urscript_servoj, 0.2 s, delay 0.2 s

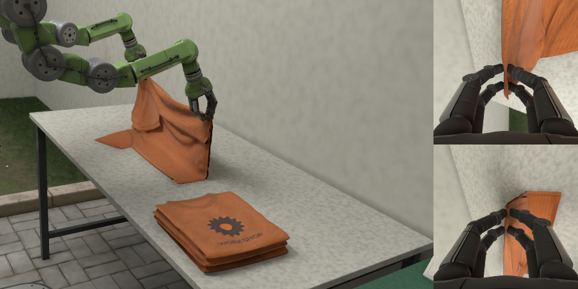R joints -2 19 43 48 148 102 -30, 706 -179 245, 41 0 -91, -91 0 -41, 0, tips 18 -4 147, 18 12 147, -18 8 148, -18 -8 148. L joints 22 33 40 29 37 -93 6, 719 407 254, 42 0 -91, -91 0 -42, 0, tips 19 7 147, 18 -10 147, -18 -8 147, -18 9 147. Torso joints 833. Base. Camera -218 -1695 775, 51 79 -34, 85 -51 8
servoj([-0.0314, 0.3276, 0.7443, 0.8309, 2.5786, 1.7841, -0.5231]) # right
rq_move(255) # right
set_thumb([0.018, -0.004, 0.147]) # right
set_index([0.018, 0.012, 0.147]) # right
set_middle([-0.018, 0.008, 0.148]) # right
set_ring([-0.018, -0.008, 0.148]) # right
servoj([0.3767, 0.5677, 0.6956, 0.5020, 0.6443, -1.6172, 0.1038]) # left
rq_move(254) # left
set_thumb([0.019, 0.007, 0.147]) # left
set_index([0.018, -0.010, 0.147]) # left
set_middle([-0.018, -0.008, 0.147]) # left
set_ring([-0.018, 0.009, 0.147]) # left
set_torso([0.833])
set_base([0.000, 0.000, 0.0000])

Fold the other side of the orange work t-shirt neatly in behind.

servoj([-0.0290, 0.3230, 0.7509, 0.8348, 2.5765, 1.7910, -0.5282]) # right
set_thumb([0.018, 0.024, 0.130]) # right
set_index([0.018, -0.026, 0.123]) # right
set_middle([-0.018, -0.032, 0.120]) # right
set_ring([-0.018, 0.030, 0.122]) # right
servoj([0.3830, 0.5471, 0.7386, 0.5065, 0.6652, -1.6670, 0.1243]) # left
rq_move(255) # left
set_thumb([0.018, -0.020, 0.131]) # left
set_index([0.018, 0.029, 0.122]) # left
set_middle([-0.018, 0.028, 0.122]) # left
set_ring([-0.018, -0.028, 0.122]) # left
